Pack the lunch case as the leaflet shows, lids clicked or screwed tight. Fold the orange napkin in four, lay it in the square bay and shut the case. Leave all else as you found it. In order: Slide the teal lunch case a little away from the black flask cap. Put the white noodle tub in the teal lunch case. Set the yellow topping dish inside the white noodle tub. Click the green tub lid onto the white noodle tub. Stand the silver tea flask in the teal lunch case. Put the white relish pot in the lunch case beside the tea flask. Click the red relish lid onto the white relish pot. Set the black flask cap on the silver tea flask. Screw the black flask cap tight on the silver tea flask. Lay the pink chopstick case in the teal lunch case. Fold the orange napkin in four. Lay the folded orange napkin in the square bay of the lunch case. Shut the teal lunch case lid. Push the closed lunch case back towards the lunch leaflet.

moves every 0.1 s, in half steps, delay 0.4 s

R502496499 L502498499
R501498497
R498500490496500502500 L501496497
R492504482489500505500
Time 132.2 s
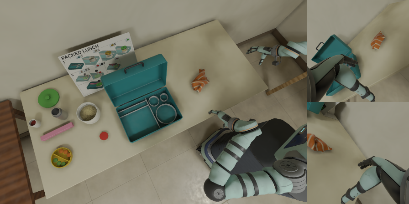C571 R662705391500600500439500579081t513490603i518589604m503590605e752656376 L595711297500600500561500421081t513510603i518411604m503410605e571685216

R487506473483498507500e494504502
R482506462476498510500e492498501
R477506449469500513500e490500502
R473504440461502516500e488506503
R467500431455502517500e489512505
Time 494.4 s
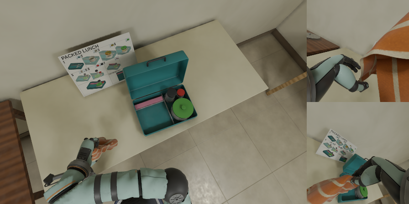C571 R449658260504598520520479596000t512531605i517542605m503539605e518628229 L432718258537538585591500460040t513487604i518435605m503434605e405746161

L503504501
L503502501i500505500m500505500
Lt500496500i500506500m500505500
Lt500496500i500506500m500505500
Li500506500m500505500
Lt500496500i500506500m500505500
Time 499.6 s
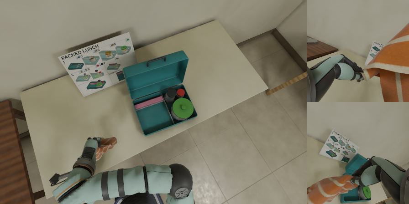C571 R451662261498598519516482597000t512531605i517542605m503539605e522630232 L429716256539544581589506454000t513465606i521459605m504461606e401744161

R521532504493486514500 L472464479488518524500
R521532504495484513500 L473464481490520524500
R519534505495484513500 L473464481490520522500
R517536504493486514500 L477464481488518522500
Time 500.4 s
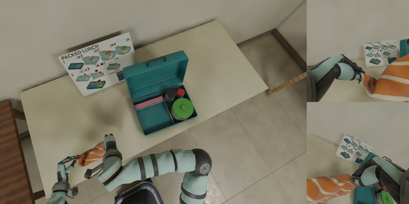C571 R459678264475597506495492600000t512531605i517542605m503539605e544647244 L416702248539571559566524428000t512465606i521459605m504461606e380728162

R505550496494486516500 L510470498490520522500
R502550495493484514500 L515472500488520524500
R502550495493484514500 L517472499488518524500
R502550495493484514500 L519472499490518522500
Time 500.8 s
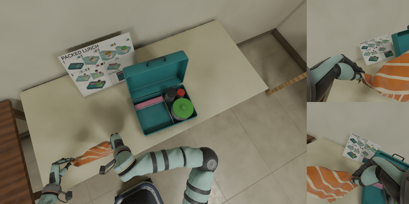C571 R461687264464593498484496599000t512531605i517542605m503539605e554657245 L414696245533582547550527418000t512465606i521459605m504461606e373717164

R502552495493484514500 L520472500490518522500
R501552493494486516500 L518472501488518522500
R501552493494486516500 L518472501488518522500
R502552495495484513500 L520472500490518522500
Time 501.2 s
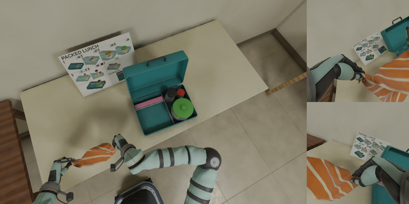C571 R461699263455588488473499596000t512531605i517542605m503539605e561667246 L417691245523591535533527409000t512465606i521459605m504461606e372706169

R500548496495486513500 L519474499490518522500
R500542496495488513500 L514476498492516518500
R500532496496490510500 L511482500495512513500
R500516496 L506488498497506508500
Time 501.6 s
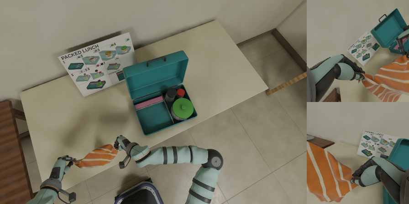C571 R461712262448582478461500592000t512531605i517542605m503539605e567676244 L421686246511596524515522404000t512464606i521459605m504461606e373695175

hold
R498496496
hold
hold
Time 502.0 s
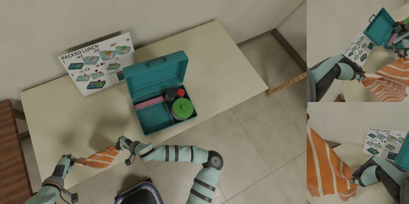C571 R461720261443577470454500589000t512531605i517542605m503539605e571684243 L424682246500598518502518402000t512464606i521459605m504461606e376686179

hold
hold
R497496497 L498498496
hold
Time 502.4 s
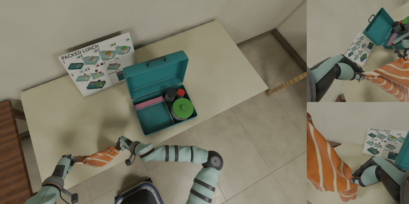C571 R461720261443577470454500589000t512531605i517542605m503539605e571684243 L423681246500598518502518402000t512464606i521459605m504461606e376686179

hold
hold
hold
hold
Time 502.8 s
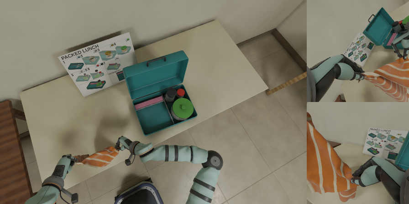C571 R461720261443577470454500589000t512531605i517542605m503539605e570684243 L423682246500598518502518402000t512464606i521459605m504461606e376686179

hold
hold
hold
Rt502514495i500491496m501497498
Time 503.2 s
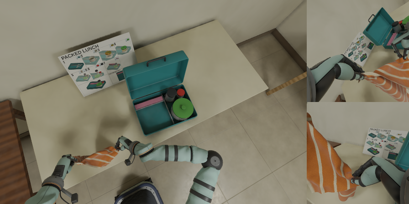C571 R461720261443577470454500589000t512531605i517542605m503539605e570684243 L423682246500598518502518402000t512464606i521459605m504461606e376686179

Rt501503498i501502500m500507500
Rt500488500i501520502m500520501
Rt500480499i500524500m500528501
Rt500480500i499521500m501520500
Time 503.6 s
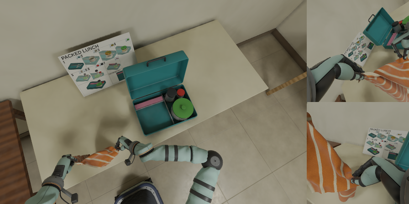C571 R461720261443577470454500589000t512531605i517541605m503539605e570684243 L423682246500598518502518402000t512464606i521459605m504461606e376686179

Ri499512499m501511499
Rt500495500m501504499
hold
hold
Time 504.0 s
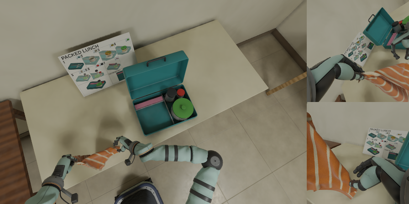C571 R461720261443577470454500589035t513516605i518563606m503564606e570684243 L423682246500598518502518402000t512464606i521459605m504461606e376686179

hold
hold
hold
hold
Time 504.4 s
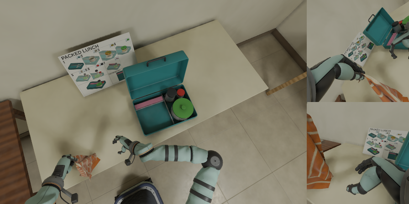C571 R461720261443577470454500589044t512511605i517568606m504568605e570684243 L423682246500598518502518402000t512464606i521459605m504461606e376686179

hold
R504494498
R510484502
R513478505
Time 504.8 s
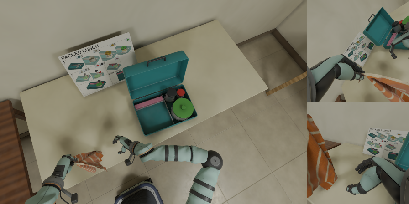C571 R461720261443577470454500589045t512511605i517568606m504568605e570684243 L423682246500598518502518402000t512464606i521459605m504461606e376686179

R512478504
R512482502
hold
R502494499
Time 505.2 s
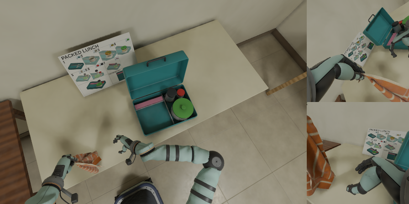C571 R462718262443577470454500589045t512511605i517568606m504568605e571683243 L423682246500598518502518402000t512464606i521459605m504461606e376686179

R502494499
hold
hold
hold
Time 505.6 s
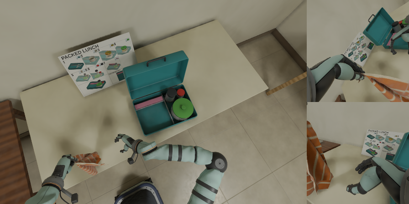C571 R464716263443577470454500589045t512511605i517568606m504568605e573680241 L423682246500598518502518402000t512464606i521459605m504461606e376686179

hold
hold
hold
hold
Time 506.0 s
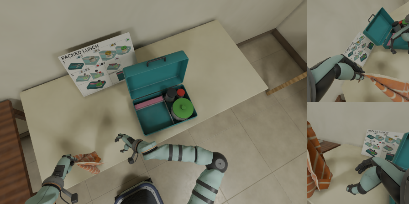C571 R464716263443577470454500589045t512511605i517568606m504568605e573680241 L423682246500598518502518402000t512464606i521459605m504461606e376686179

hold
hold
hold
hold
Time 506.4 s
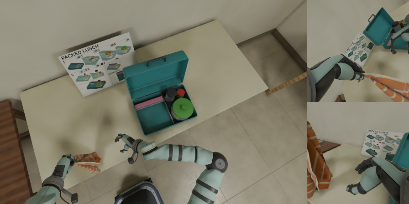C571 R464716263443577470454500589045t512511605i517568606m504568605e573680241 L423682246500598518502518402000t512464606i521459605m504461606e376686179

hold
hold
hold
hold
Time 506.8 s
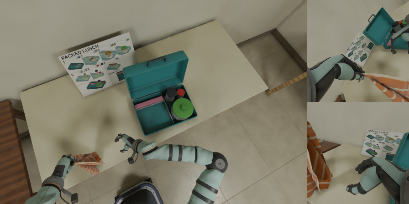C571 R464716263443577470454500589045t512511605i517568606m504568605e573680241 L423682246500598518502518402000t512464606i521459605m504461606e376686179

hold
hold
hold
hold
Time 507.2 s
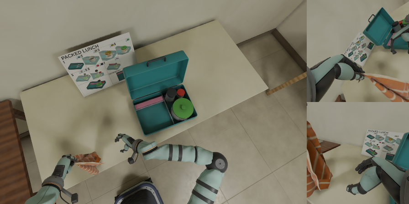C571 R464716263443577470454500589045t512511605i517568606m504568605e573680241 L423682246500598518502518402000t512464606i521459605m504461606e376686179

hold
hold
hold
hold
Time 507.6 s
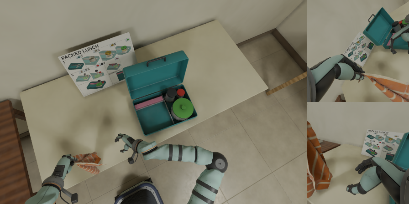C571 R464716263443577470454500589045t512511605i517568606m504568605e573680241 L423682246500598518502518402000t512464606i521459605m504461606e376686179

hold
hold
hold
hold
hold
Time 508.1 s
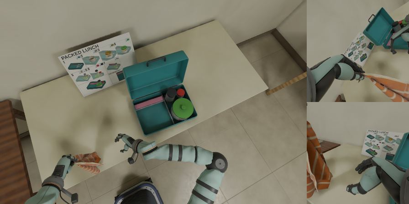C571 R464716263443577470454500589045t512511605i517568606m504568605e573680241 L423682246500598518502518402000t512464606i521459605m504461606e376686179

hold
hold
R489502479500510500500t500503500i500499500m500498500
R477506460500524500500t500506500i500495500m500495500
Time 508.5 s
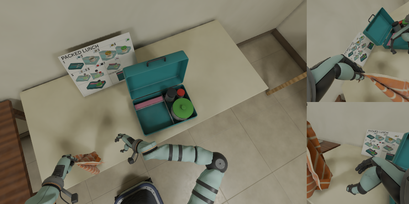C571 R464716263443577470454500589045t512511605i517568606m504568605e573680241 L423682246500598518502518402000t512464606i521459605m504461606e376686179

R470508450499532503500m500495500
R468508444499536503500t500501500i500499500m500499500
R467510442499538503500t501508499i500495499m500497499
R466510445499536503500t500501500i500498500m500498500
R468510450501532502500t500506499i500494499m500497499
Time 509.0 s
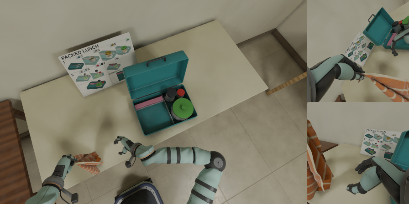C571 R462717259441577475462500592041t513513605i517567606m504566605e571682243 L423682246500598518502518402000t512464606i521459605m504461606e376686179

R470512458501526502500t500498500i501500500m500499500e415546514
R466522475500516500500t500498500i500501500e432562502
R466532490e453568491
R471532497m500501500e469564487
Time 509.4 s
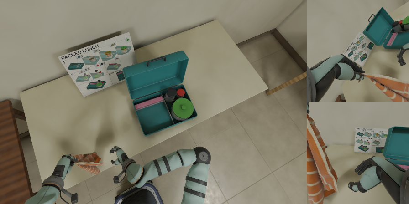C571 R455719248434575492488501599030t513519604i517562605m504562605e557690248 L423682246500598518502518402000t512464606i521459605m504461606e376686179

R476528499e477556486
R484516498e486542488
R492506497e494528490
R497502497e498522490
